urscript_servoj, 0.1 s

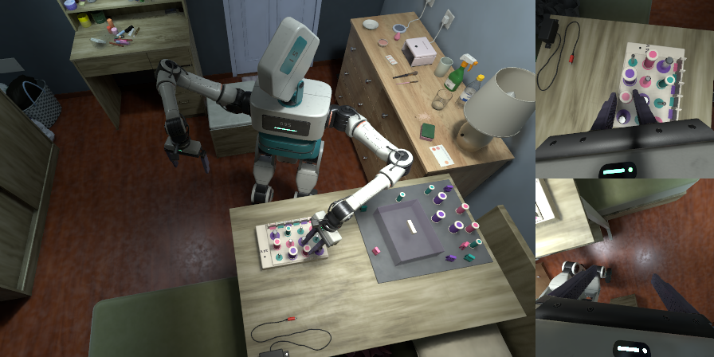R joints -15 123 30 107 -56 90 -149, 381 -356 251, 0 0 -100, 0 -100 0, 128. L joints 104 48 -104 91 -77 61 -9, 575 186 126, 28 -33 -90, -76 -64 0, 38. Torso joints 305. Base. Camera 1007 124 1375, -49 -12 -86, -22 98 -1
servoj([-0.2703, 2.1547, 0.5243, 1.8716, -0.9791, 1.5767, -2.6044]) # right
rq_move(0) # right
servoj([1.8121, 0.8305, -1.8196, 1.5913, -1.3450, 1.0600, -0.1550]) # left
rq_move(180) # left
set_torso([0.305])
set_base([0.000, 0.000, 0.0000])

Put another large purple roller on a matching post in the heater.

servoj([-0.2690, 2.1558, 0.5254, 1.8700, -0.9774, 1.5790, -2.6049]) # right
servoj([1.8809, 0.9183, -1.8254, 1.6476, -1.3202, 1.1214, -0.1390]) # left
rq_move(154) # left
set_torso([0.304])
set_base([0.000, 0.000, 0.0001])
